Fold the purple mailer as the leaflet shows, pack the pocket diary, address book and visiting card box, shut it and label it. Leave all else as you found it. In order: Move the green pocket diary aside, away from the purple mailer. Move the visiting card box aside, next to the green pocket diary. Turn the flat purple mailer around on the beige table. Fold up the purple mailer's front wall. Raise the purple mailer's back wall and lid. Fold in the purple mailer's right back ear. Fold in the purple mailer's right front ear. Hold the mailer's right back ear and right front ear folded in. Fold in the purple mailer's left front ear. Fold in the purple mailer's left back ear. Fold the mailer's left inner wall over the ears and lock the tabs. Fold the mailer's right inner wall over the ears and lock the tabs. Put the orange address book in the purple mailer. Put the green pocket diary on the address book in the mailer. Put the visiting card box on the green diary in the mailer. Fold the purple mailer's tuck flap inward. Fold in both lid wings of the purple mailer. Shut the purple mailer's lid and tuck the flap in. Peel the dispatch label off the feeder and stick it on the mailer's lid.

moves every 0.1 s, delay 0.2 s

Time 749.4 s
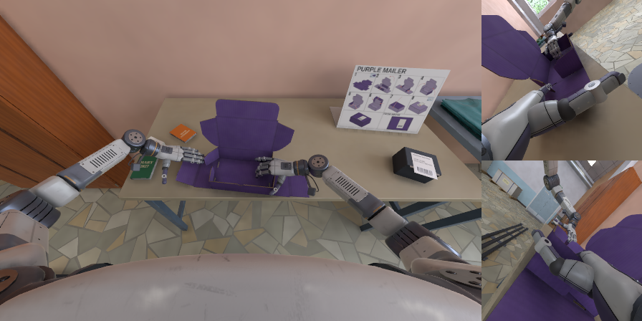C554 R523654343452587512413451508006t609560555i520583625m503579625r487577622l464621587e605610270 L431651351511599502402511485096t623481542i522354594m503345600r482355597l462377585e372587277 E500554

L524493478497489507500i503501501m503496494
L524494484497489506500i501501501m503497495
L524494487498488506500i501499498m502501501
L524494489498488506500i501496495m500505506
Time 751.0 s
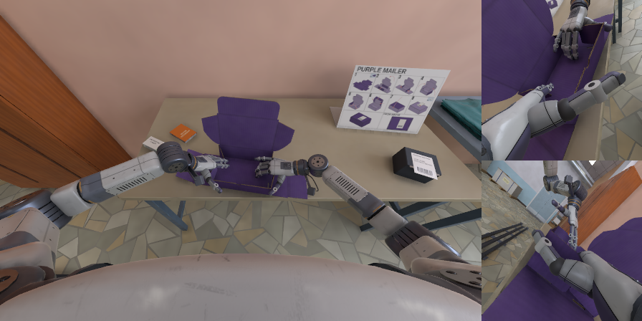C554 R522655343452587512413451508008t608559557i520583625m503583626r487577622l463621587e605610270 L464643336491599489433486427096t623481542i527356597m503343598r481354597l462377585e380593284 E500554

Rt500501500i501500500m503499498l494499500 L504481500500498500500m497505507r507499498
Ri502498500m499498501l501500500 L493469493501507500500m501505506r508497497e486480501
Ri502497500m497497502l507505495 L482465490501515499500m504500501r507497497
Rt501502496i500498500m496498502l508505495 L474475493501518498500m505496496r499499500
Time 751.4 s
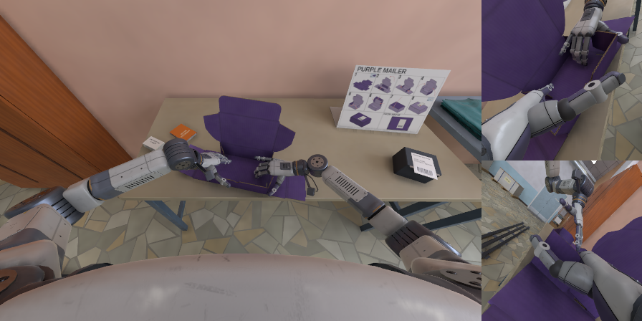C554 R522655343454588511412453508011t607558563i521585625m507584623r487577622l454621587e605610270 L466636336491599489436486424096t623481542i527356597m500351607r487355596l462377585e381592286 E500554

Ri499497500m495495502l509505495 L470486498502518497500m503495494r495501501
Ri498496500m495493502l507504495 L466493501504517495500r494501502
Ri498495500m496493502 L463496502504516494500
Rm498492502l498502497 L460498501503516493500
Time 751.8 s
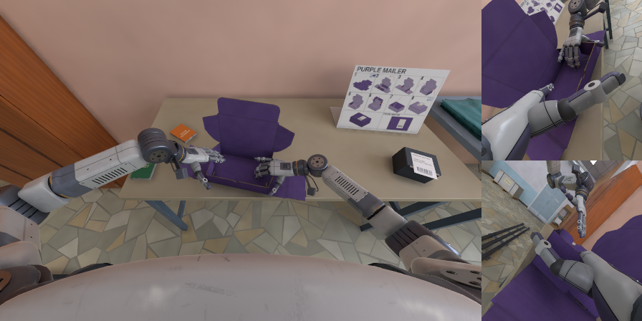C554 R522655343452587510413452508009t608559559i521583625m502584625r487577622l465627580e605610270 L455629334493600495420491441096t623481542i527356597m505348603r484354596l462377585e370581278 E500554

Ri499498501m501491501l491500499 L460500503503516493500r499500500
L459503506502516493500r500499498
L459507508502517494500r500499498
L458510511502517493500r500498497
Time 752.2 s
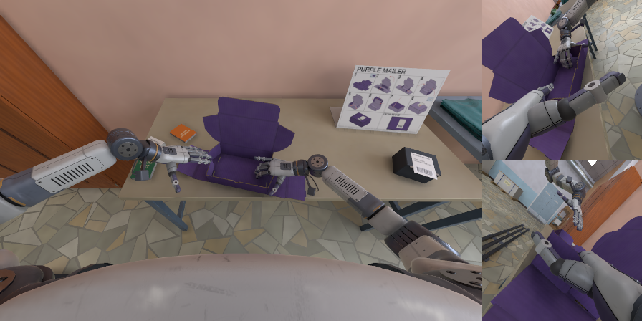C554 R522655343452587510413451508007t608560558i519580626m502583627r487577622l459628577e605610270 L439628335502600501408502460096t623481542i527356597m505347602r482354597l462377585e362572267 E500554

L457514513502517493500r499496495
L456517516501517493500
L453522516501516493500r500498497
L450527516501513494500r500501500
